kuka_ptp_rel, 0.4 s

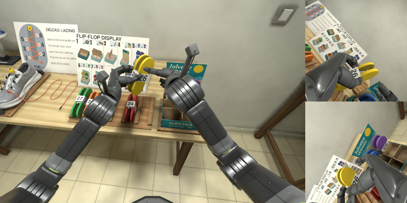R joints 36 9 -38 122 -3 -91 142, 514 -14 1140, 69 70 -20, 54 -68 -50, 84, tips 15 -3 124, 24 96 126, 7 97 125, -10 40 66, -21 39 59. L joints 23 23 -33 120 -8 -51 122, 538 69 1114, 62 -77 -16, -78 -63 0, 33, tips 16 -23 124, 23 -71 125, 6 -71 125, -10 -43 56, -22 -42 50. Torso joints 374. Base. Head 0 48. Camera 72 1 1464, 67 0 -75, 0 -100 0

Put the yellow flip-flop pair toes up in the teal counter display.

R: PTP_REL {A1 0.10, A2 -0.27, A3 0.12, A4 -0.45, A5 0.18, A6 0.09, A7 0.06}
L: PTP_REL {A1 -0.06, A2 -0.17, A3 -0.06, A4 0.11, A5 -0.16, A6 -0.15, A7 -0.05}
L: GRIP(18.7)
